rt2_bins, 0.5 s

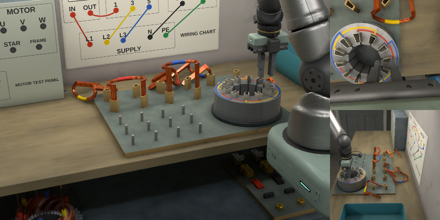R -32 -396 934, 0 0 -100, -100 0 0, 22. Base. Camera 739 982 1532, -28 -86 -42, -95 32 -2

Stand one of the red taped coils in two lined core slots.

0 207 96 142 125 129 89 201 128 128 128
